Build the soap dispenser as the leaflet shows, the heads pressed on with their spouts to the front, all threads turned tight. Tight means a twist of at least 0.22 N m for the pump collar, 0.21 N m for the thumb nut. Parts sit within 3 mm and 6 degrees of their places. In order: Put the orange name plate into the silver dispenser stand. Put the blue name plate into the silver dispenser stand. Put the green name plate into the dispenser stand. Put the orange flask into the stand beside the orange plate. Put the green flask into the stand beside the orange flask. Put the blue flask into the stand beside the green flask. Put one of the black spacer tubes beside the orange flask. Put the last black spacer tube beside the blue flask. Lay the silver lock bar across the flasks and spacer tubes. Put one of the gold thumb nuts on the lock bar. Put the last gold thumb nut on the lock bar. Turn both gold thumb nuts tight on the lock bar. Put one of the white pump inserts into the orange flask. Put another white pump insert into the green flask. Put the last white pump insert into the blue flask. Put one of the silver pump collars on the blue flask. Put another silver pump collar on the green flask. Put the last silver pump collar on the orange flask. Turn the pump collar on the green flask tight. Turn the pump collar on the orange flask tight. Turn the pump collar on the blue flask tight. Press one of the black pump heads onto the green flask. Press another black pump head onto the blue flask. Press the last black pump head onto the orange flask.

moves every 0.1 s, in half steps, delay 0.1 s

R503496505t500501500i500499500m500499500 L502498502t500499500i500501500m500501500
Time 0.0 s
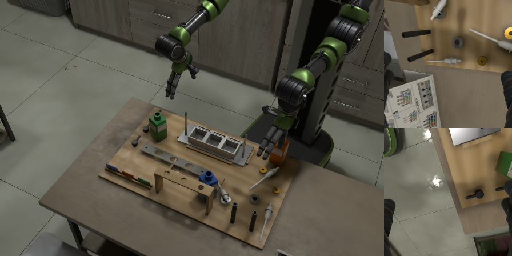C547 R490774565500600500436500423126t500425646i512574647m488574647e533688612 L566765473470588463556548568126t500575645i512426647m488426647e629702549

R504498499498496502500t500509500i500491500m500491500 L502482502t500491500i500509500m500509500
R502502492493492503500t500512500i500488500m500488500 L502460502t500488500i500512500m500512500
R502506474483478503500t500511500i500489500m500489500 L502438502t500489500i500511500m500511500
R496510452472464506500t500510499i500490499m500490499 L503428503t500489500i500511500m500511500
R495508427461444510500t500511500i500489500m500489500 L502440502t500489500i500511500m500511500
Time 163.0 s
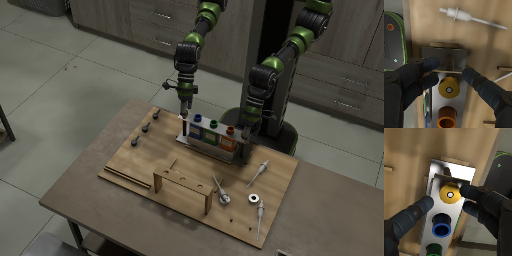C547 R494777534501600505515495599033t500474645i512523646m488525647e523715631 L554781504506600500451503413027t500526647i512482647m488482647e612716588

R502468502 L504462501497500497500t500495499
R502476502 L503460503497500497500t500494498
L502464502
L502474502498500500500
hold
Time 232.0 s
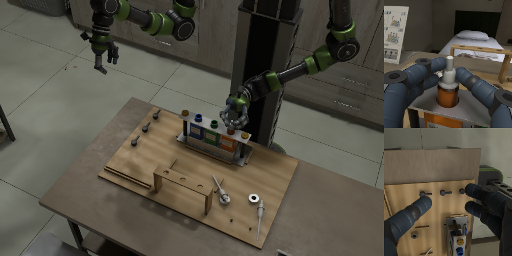C547 R422741553506599512539486591040t500472645i512528647m488528646e487729603 L537778514475501403403505525013t500516646i512490646m488482646e639728571

L502508502
hold
hold
L502500500
hold
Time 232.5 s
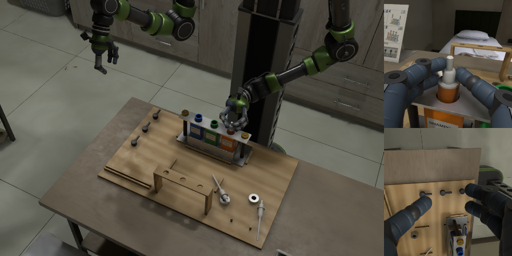C547 R422741553506599512539486591040t500472645i512528647m488528646e487729603 L537779514475501403403505525013t500516646i512491646m488482646e639728571

hold
L502500502500500498500t500499500i500500501m500500501
L502498502499500496500t500499500i500500501m500500501
Lt500501500i500499500m500499500
L502494500t500502500i500499499m500499499
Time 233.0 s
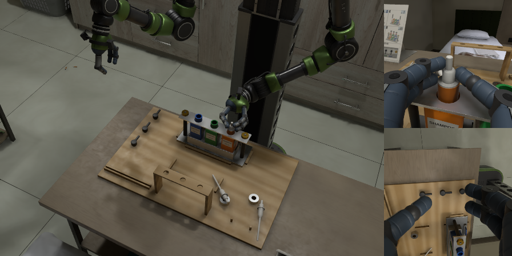C547 R422741553506599512539486591040t500472645i512528647m488528646e487729603 L537779514475501403403506525015t500517646i512489647m488481647e639728571

L502484500t500504500i500497499m500497499
L502468500502500502500t500504500i500496500m500496500
L506440501510496512500t500507499i500488500m500493500
L510412500521492527500i500489500m500496500
L520388500540486554500m500499500
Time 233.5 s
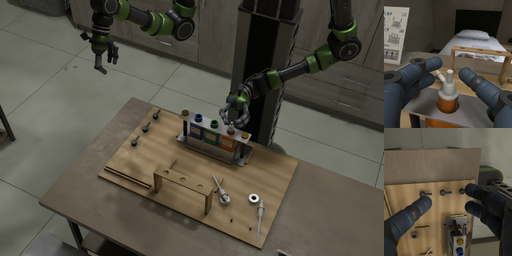C547 R422741553506599512539486591040t500472645i512528647m488528646e487729603 L538770514476505403403500524029t500524645i512480647m488475646e643727571

L531374498557482578500t500501500
L536370493569476597500
L534376485572472603500
L523394468569466607500
L511416449567460608500
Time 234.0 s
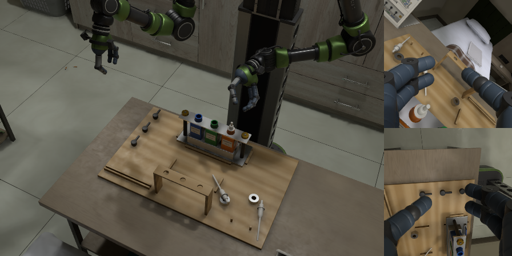C547 R423741553506599512539486591040t500472645i512528647m488528646e487729603 L544744510479540411430430486032t500525645i512476647m488476646e653722573

L496442423561452607500
L484466402557448606500
L474490390552444603500
L471510385550444601500
L471534389549446594500
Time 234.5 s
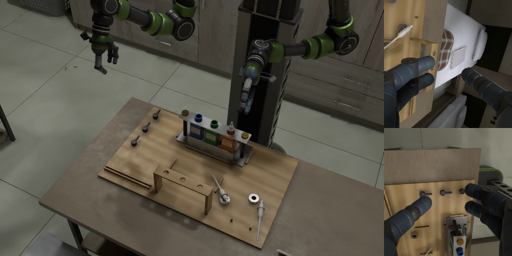C547 R422741553506599512539486591040t500472645i512528647m488528646e487729603 L540739492473556422499419442032t500525645i512476647m488476646e635729579

L475554398549448588500
L480578414550448582500
L483594427551446576500
L485610437554442571500
L486618442555438567500
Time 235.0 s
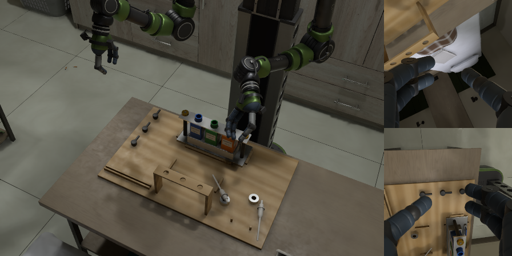C547 R422741553506599512539486591040t500472645i512528647m488528646e487729603 L535756473464564432564464432032t500525645i512476647m488476646e614733572

L487622444556434561500
L487624446558430555500
L487622446557426547500
L487622448559422539500
L487616448558420527500
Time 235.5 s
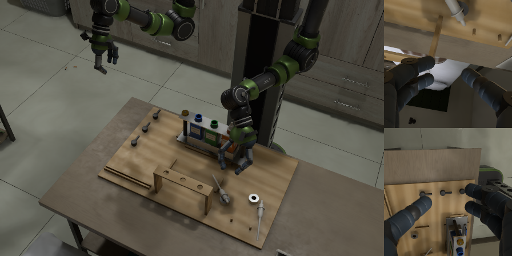C547 R422741553506599512539486591040t500472645i512528647m488528646e487729603 L532783461469576444594518472032t500525645i512476647m488476646e596732556

L486606452558422515500
L488582461553436501500
L494558472545452491500
L499532485531474490500
hold
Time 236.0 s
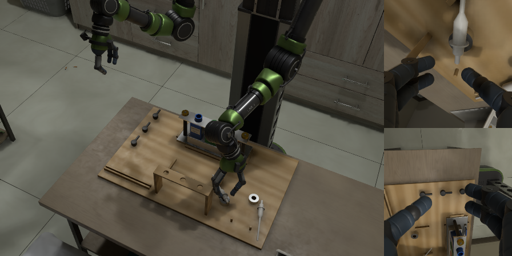C547 R422741553506599513539486591040t500472645i512528647m488528646e487729603 L529801453489593465595521524032t500525645i512476647m488476646e575720531

hold
hold
hold
L501504506508502502500
L500512510516502503500
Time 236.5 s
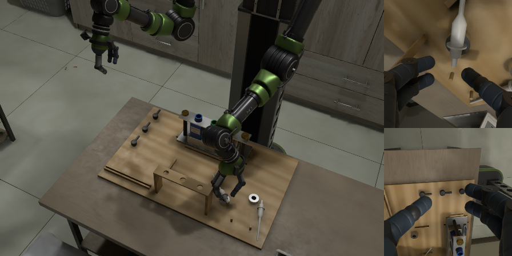C547 R422741553506599512539486591040t500472645i512528647m488528646e487729603 L530801454489594468595520525032t500525645i512476647m488476646e574718529

L502526511516502503500
L503538507
L503538505
L503530503
hold
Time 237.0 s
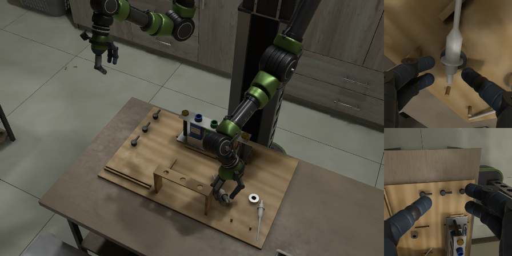C547 R422741553506599512539486591040t500472645i512528647m488528646e487729603 L529808455487596473595520525032t500525645i512476647m488476646e571715525

hold
hold
hold
hold
hold
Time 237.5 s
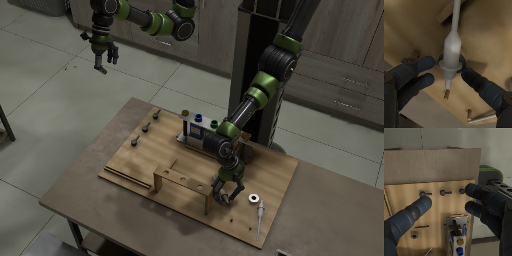C547 R422741553506599512539486591040t500472645i512528647m488528646e487729603 L529809455487596473595520525032t500525645i512476647m488476646e571714525

L504498501
hold
hold
Lt500491500i500506500m500514500
hold
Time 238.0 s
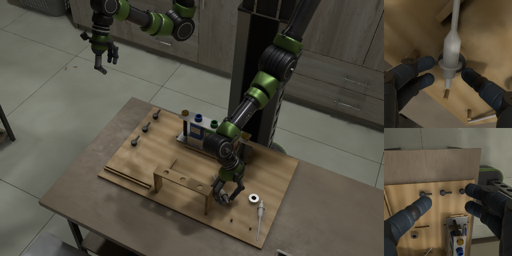C547 R422741553506599512539486591040t500472645i512528647m488528646e487729603 L530809455487596473595520525024t500521645i512479647m488482647e571715525

Lm500512500
hold
Lt500497500i500502500
Lt500496500i500503500
Lt500495500i500504499m500502500
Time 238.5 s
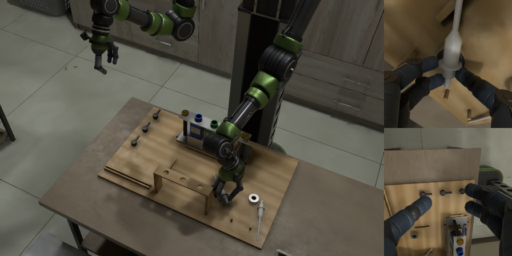C547 R422741553506599512539486591040t500472645i512528647m488528646e487729603 L530809455487596473595520525014t500516646i512481647m488489647e571715525

Lt500495500i500505499m500503500
Lt500495499i500506498m500505500
Lt500495498i500507498m500506499
hold
hold
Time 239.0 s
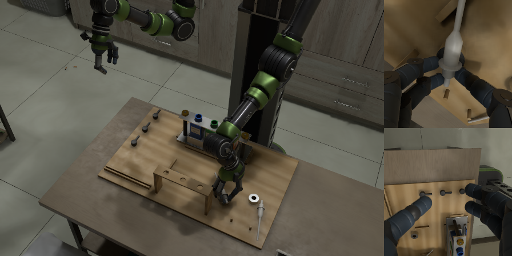C547 R422741553506599512539486591040t500472645i512528647m488528646e487729603 L530809455487596473595520525013t500516646i512482647m488490648e571715525

hold
hold
R479498512500504500500 L502482502
R456498525500510500500 L501464506
R426498539500518500500 L495436523493504503500
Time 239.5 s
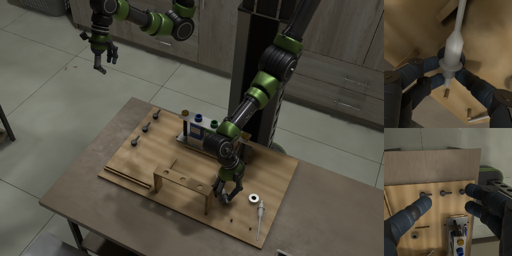C547 R418741555506599512542486590040t500472645i512528647m488528646e485729603 L530806455487596473595520525013t500516646i512483647m488490648e572716526

R414500547500524500500 L490414547485508503500
R414498547500522500500 L483398570469514502500
R428498542500518502500 L480390582454518503500
R453496529 L481388588446522503500
R479498514502506502500 L481386588442524504500
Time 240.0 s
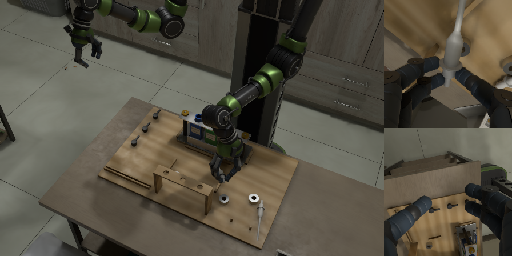C547 R403741563508599511553486584040t500472645i512528647m488528646e476726603 L526786468482587454596525511013t500516646i512483647m488490648e585728548

L482386586442526504500
L482388584440526503500
L482390584440526503500
L481394588438526505500
L486398595438528505500
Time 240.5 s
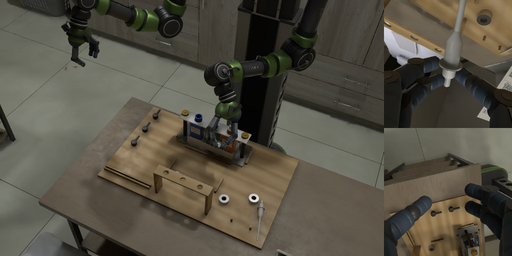C547 R402741564508599512554486583040t500472645i512528647m488528646e476725603 L521762485469560426595526481013t500516646i512483647m488490648e600733564

L493404601436530505500
L502412607436530503500
L507422612436530503500
L510448617436530503500
L512476615438530503500
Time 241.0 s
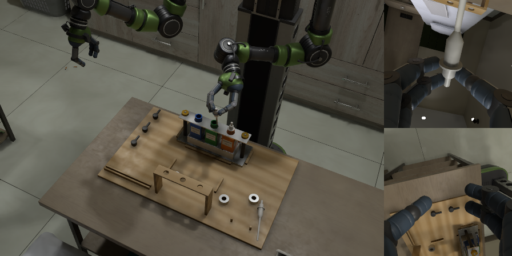C547 R402741564508599512554486583040t500472645i512528647m488528646e476725603 L521744507451523416587513453013t500516646i512483647m488490648e619733569

L511508601448526503500
L509524580460520504500
L506522548
L503512523489506502500
hold
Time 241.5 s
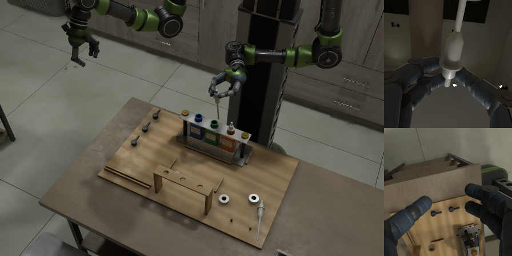C547 R402741564507599512554486583040t500472645i512528647m488528646e476725603 L522745522441500420580500441013t500516646i512483647m488490648e625732565

hold
hold
hold
hold
R504496501
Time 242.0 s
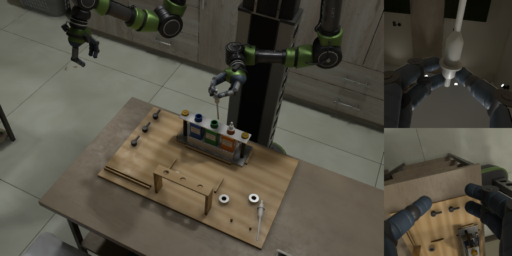C547 R402741564507599512554486583040t500472645i512528647m488528646e476725603 L522746522440500420580500440013t500516646i512483647m488490648e625732565

R504496499
hold
hold
R504498501
hold
